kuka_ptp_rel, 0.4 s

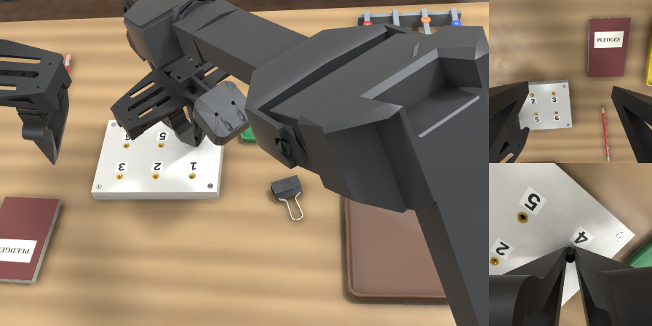R joints 45 34 78 0 70 176, 410 -127 31, -1 -2 -100, 75 -67 1, 6. L joints 65 39 41 0 100 64, 284 -11 169, 0 0 -100, 2 100 0, 66. Camera -2 -323 592, 55 19 -81, 18 -98 -11

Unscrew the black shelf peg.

R: PTP_REL {A1 -0.03, A2 0.00, A3 -0.01, A4 -0.21, A5 -0.06, A6 -21.68}
R: GRIP(0.0)
